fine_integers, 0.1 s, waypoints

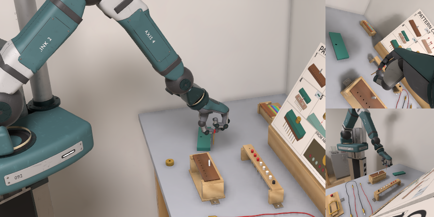R 230 550 128, 0 1 -100, 32 95 1, 0, tips 18 36 106, 19 55 108, 6 45 65. Base. Camera 1064 -380 837, -67 59 -44, 68 73 -6
22974,55029,12772,5110,30995,103,0,1793,3630,10574,1887,5516,10752,638,4453,6504,0,0,0

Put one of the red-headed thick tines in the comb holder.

20855,50657,12506,5420,30946,63,0,1834,3901,10437,1960,5309,10649,638,4458,6498,-123,0,-3
